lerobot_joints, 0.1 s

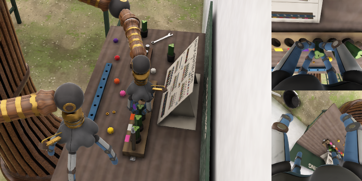R joints 86 94 -82 104 96 -97 -71, 557 -595 380, 0 0 -100, 0 100 0, 195, tips 0 -110 179, 109 0 179, 0 109 179, -109 0 179. L joints 10 70 -90 81 -109 87 26, 674 -107 100, -1 -1 -100, 71 -70 0, 27, tips 0 24 178, 22 0 179, 0 -22 179, -25 1 179. Torso joints 415. Base. Camera 858 -1196 1328, -13 69 -71, 99 17 -2
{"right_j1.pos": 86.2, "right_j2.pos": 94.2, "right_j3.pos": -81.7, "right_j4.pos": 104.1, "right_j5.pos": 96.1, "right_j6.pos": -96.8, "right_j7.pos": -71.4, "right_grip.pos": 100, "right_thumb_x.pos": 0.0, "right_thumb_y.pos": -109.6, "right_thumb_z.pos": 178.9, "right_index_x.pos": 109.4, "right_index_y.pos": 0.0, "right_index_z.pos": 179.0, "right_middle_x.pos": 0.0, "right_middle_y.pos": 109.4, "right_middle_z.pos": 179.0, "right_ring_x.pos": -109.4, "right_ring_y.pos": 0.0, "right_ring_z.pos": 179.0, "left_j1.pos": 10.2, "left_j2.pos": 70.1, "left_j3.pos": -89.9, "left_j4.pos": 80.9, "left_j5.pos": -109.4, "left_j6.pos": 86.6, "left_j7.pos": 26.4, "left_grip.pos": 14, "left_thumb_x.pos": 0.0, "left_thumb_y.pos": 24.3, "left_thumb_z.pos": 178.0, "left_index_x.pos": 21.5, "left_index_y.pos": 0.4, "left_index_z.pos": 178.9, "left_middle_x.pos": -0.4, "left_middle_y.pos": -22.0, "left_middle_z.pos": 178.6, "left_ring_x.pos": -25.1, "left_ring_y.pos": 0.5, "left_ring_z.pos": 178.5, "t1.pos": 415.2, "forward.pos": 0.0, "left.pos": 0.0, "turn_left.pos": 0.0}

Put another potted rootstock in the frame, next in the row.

{"right_j1.pos": 86.2, "right_j2.pos": 94.2, "right_j3.pos": -81.7, "right_j4.pos": 104.1, "right_j5.pos": 96.1, "right_j6.pos": -96.8, "right_j7.pos": -71.4, "right_grip.pos": 100, "right_thumb_x.pos": 0.0, "right_thumb_y.pos": -109.6, "right_thumb_z.pos": 178.9, "right_index_x.pos": 109.4, "right_index_y.pos": 0.0, "right_index_z.pos": 179.0, "right_middle_x.pos": 0.0, "right_middle_y.pos": 109.4, "right_middle_z.pos": 179.0, "right_ring_x.pos": -109.4, "right_ring_y.pos": 0.0, "right_ring_z.pos": 179.0, "left_j1.pos": 10.2, "left_j2.pos": 70.1, "left_j3.pos": -89.9, "left_j4.pos": 81.0, "left_j5.pos": -109.4, "left_j6.pos": 86.6, "left_j7.pos": 26.4, "left_grip.pos": 13, "left_thumb_x.pos": 0.0, "left_thumb_y.pos": 24.3, "left_thumb_z.pos": 177.6, "left_index_x.pos": 21.1, "left_index_y.pos": 0.9, "left_index_z.pos": 178.4, "left_middle_x.pos": -0.4, "left_middle_y.pos": -22.0, "left_middle_z.pos": 178.1, "left_ring_x.pos": -24.7, "left_ring_y.pos": 0.5, "left_ring_z.pos": 178.0, "t1.pos": 415.2, "forward.pos": 0.0, "left.pos": 0.0, "turn_left.pos": 0.0}
